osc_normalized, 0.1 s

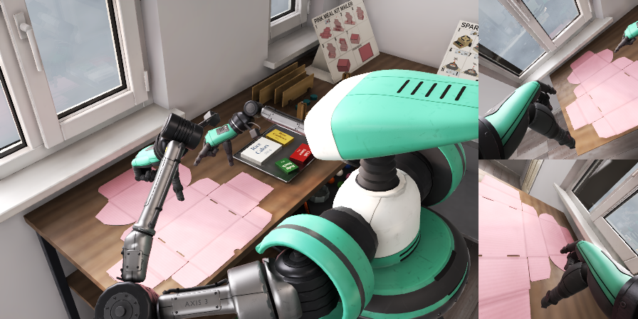R 664 -187 80, 10 15 -98, 57 80 18, 72, tips 15 -12 123, 15 105 124, 6 44 74, -10 40 66, -21 39 59. L 475 168 319, 0 0 -100, -100 0 0, 72, tips 15 12 123, 15 -105 124, 6 -43 74, -10 -40 66, -21 -39 60. Base. Camera -190 661 998, 53 -60 -60, -75 -66 -1

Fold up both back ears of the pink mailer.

[0.001, 0.000, -0.034, 0.000, 0.000, 0.000, -0.34, 0.001, 0.029, 0.012, 0.001, -0.070, 0.009, 0.000, 0.000, 0.000, 0.000, 0.000, 0.000, 0.000, 0.000, 0.000, 0.098, 0.006, -0.122, -0.012, -0.028, -0.111, -0.35, 0.000, -0.029, 0.006, 0.001, 0.057, 0.005, 0.000, 0.000, 0.000, 0.000, 0.000, 0.000, 0.000, 0.000, 0.000, 0.000, 0.000, 0.000]
